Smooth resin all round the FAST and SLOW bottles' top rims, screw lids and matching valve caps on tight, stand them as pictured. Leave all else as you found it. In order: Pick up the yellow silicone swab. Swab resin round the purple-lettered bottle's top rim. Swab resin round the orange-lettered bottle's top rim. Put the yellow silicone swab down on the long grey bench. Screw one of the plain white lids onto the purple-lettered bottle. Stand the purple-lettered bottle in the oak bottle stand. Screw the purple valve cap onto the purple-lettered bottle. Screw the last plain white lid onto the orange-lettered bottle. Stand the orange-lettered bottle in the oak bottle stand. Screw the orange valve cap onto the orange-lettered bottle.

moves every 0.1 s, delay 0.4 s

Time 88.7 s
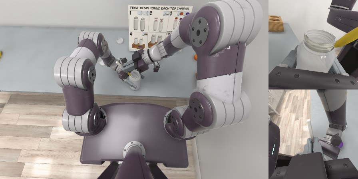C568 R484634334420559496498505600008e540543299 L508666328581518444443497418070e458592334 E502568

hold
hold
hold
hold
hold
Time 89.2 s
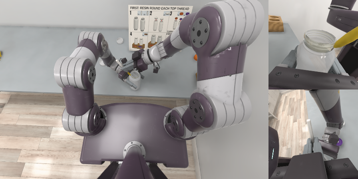C568 R484634335420560499505508600008e540543298 L508666327581518444443498418070e458592334 E502568

R501498498504497501500 L499500497501500499500
R500496494505494504500 L499499499500500500524
R502489491506493508500 L500499500
R507483493506495512500
R518483501503501512500
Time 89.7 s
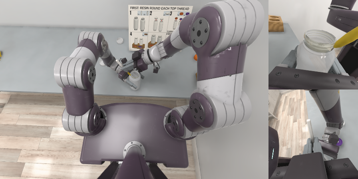C568 R484634335420559499504507600008e540543298 L508666327581518444443498418070e458592334 E502568

R531488510499509508500
R545499519496516500500
R555509524495520493500 L499499500
R560514527496523490500e520499493 L495498502
R561515528496524490500e518500493 L490497506
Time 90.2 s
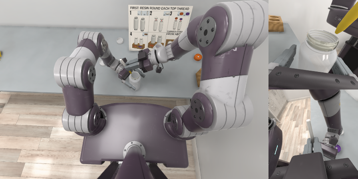C568 R487628334412548498497499600008e543543298 L508666327581518444443498418094e458592334 E502568

R562516528496525491500e517501496 L479494514501499500500
R563515528497526491500e517502498 L469491522501498501500
R564515528498526492500 L464489532501493503500
R564515528498526493500 L467488541501487505500
R564515527499527494500 L483485549502481506500
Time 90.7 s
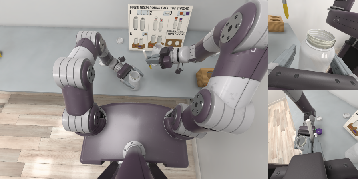C568 R515632346420555525532504595008e554542295 L505665329581518444443498418094e456591334 E502568

R565514527500527494500 L504484552502477507500
R567513527501527495500 L527485549502475507500
R568513527502527496500 L545487544502475507500
R568513526503528497500 L555488539502476506500e532476494
R567512525504528497500 L557489535502477505500
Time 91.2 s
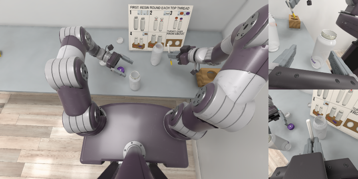C568 R552640362448564557574501567008e564544296 L491659350589526463463497407094e444587334 E502568

R567512526505527497500 L554489534502478504500
R566512525506527498500 L546489532502479503500
R566511524507527498500 L531491524502484502500
R566510524508527498500 L517494514502490501500
R566510523509526498500 L507497506501495501500
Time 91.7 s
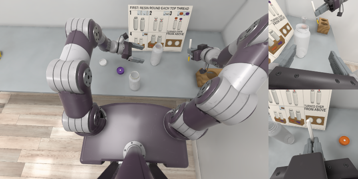C568 R586647377483563576596495526008e573552301 L516653372593537502504498400094e455576331 E502568

R566509523511525499500
R565509522512525499500 L500499499
R563509521512524499500
R554508517511521499500 L499499499
R542505513509516499500
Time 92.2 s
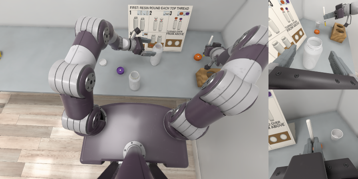C568 R617653389517553583599493485008e582566308 L527650381589540521523500403094e465573328 E502568

R522502506506510499500
hold
R499499499
hold
R499499500
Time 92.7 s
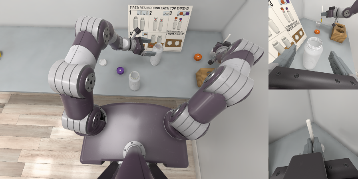C568 R649657400549536580585499448008e589585316 L527650381589540522523500403094e465573327 E502568

hold
R498498500
R498498500
hold
hold
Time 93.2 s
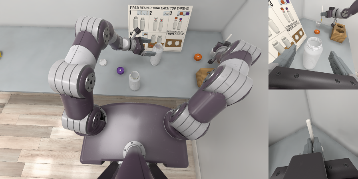C568 R649658400550535579584500446008e590587317 L528650381589540522523500403094e465573327 E502568

R502499504 L502505500501500496500
R506501509 L506512500502500492500
R510506514 L512521502503500488500
R513511517 L517526503503500485500
R510518513500500499500 L524525504503499487500
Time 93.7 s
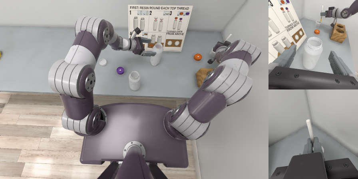C568 R649657401550535579584500446008e590587317 L528650381589540521523500403094e465573327 E502568

R504524506 L529520505502499492500
R500526500 L529512505
R499523497 L525507504
R499516498 L516503502
R499510498 L507500502
